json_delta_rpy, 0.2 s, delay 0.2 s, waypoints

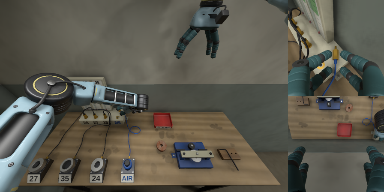R 532 -205 457, 0 0 -100, 0 100 0, 112, tips 19 -66 131, 19 66 131, -19 66 131, -19 -66 131. L 558 134 111, 45 58 -68, 79 -62 0, 15, tips 19 16 131, 19 -15 131, -19 -15 131, -19 16 131. Base. Camera 139 -2 579, 75 -1 -66, -1 -100 0

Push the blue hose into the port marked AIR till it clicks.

{"right": {"position": {"x": 0.0, "y": 0.7, "z": 0.0}, "rotation": {"roll": 0.0, "pitch": -0.1, "yaw": 0.0}}, "left": {"position": {"x": 6.0, "y": 8.7, "z": -12.9}, "rotation": {"roll": 0.0, "pitch": -0.1, "yaw": 0.0}, "thumb": {"thumb_x": 0.0, "thumb_y": -0.1, "thumb_z": 0.0}, "index": {"index_x": 0.0, "index_y": 0.1, "index_z": 0.0}, "middle": {"middle_x": 0.0, "middle_y": 0.1, "middle_z": 0.0}, "ring": {"ring_x": 0.0, "ring_y": -0.5, "ring_z": -0.3}}, "base": {"forward": 0.5, "left": -0.5, "turn_left": 0.0}}
